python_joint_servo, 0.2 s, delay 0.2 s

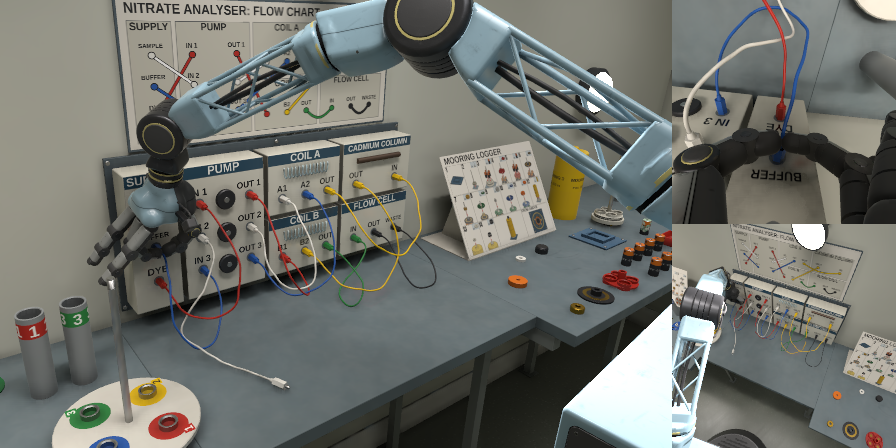R joints -5 58 26 65 -38 48 -48, 955 266 188, 30 -1 -95, 4 100 0, 0, tips 0 -15 158, 30 117 164, 0 8 159, -30 115 165. Torso joints 521. Base. Camera 14 701 652, 67 -65 -37, -69 -73 3
arm.servo_j([-0.092, 1.017, 0.454, 1.128, -0.666, 0.845, -0.842])
arm.gripper.move(0.000)
arm.move_thumb(0.000, -0.015, 0.158)
arm.move_index(0.030, 0.117, 0.164)
arm.move_middle(0.000, 0.008, 0.159)
arm.move_ring(-0.030, 0.115, 0.165)
torso.move(0.521)
base.move(0.000, 0.000, 0.000)

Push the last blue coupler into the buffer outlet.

arm.servo_j([-0.089, 1.006, 0.452, 1.142, -0.669, 0.829, -0.842])
arm.move_thumb(0.000, -0.006, 0.153)
arm.move_index(0.030, 0.112, 0.166)
arm.move_middle(0.000, -0.006, 0.152)
